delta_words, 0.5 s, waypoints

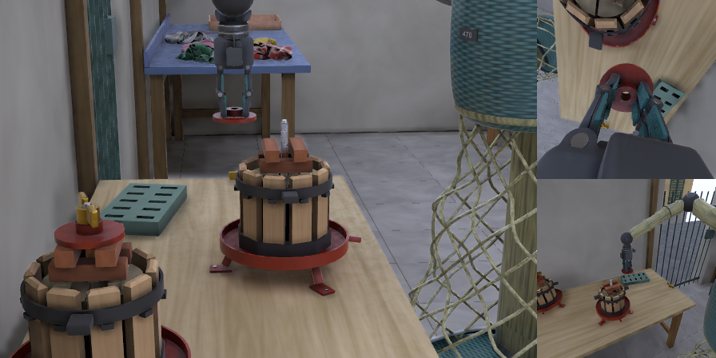R -72 341 1648, 0 100 0, -100 0 -8, 33. Base. Camera 1363, 0 29 96, 100 0 0

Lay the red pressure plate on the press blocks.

R right 101 up 60 near 153 cw 1 close 33 B500500500
